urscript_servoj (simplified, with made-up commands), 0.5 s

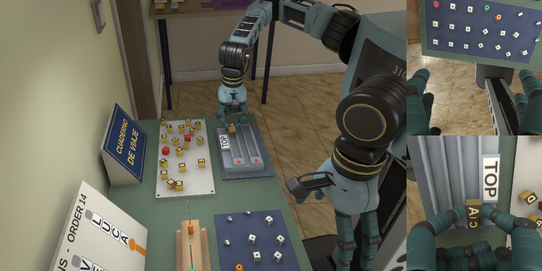R joints 109 74 -119 129 -93 78 -117, 370 -269 948, 0 1 -100, 99 -17 0, 15, tips 19 -16 131, 19 15 131, -19 -19 81, -19 12 105. L joints 127 69 -109 128 -70 95 -32, 360 240 1091, 0 0 -100, 0 -100 0, 112, tips 19 66 131, 19 -66 131, -19 -66 131, -19 66 131. Torso joints 724. Base. Camera 607 480 1504, -15 -77 -62, -98 21 -3
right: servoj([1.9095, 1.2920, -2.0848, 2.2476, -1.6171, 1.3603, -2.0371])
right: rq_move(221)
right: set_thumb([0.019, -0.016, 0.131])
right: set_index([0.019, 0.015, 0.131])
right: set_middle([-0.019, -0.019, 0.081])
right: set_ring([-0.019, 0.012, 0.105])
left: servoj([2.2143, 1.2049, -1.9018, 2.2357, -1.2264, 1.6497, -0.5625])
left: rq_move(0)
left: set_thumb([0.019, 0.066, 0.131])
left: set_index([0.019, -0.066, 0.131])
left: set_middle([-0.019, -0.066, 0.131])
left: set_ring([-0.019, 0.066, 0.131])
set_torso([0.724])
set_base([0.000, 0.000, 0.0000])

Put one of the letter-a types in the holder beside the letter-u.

right: servoj([1.8963, 1.2979, -2.0916, 2.2471, -1.6286, 1.3529, -2.0729])
right: rq_move(255)
right: set_thumb([0.019, -0.011, 0.130])
right: set_index([0.019, 0.008, 0.129])
right: set_middle([-0.019, -0.022, 0.085])
right: set_ring([-0.019, 0.020, 0.095])
left: servoj([2.2146, 1.2049, -1.9017, 2.2367, -1.2270, 1.6499, -0.5616])
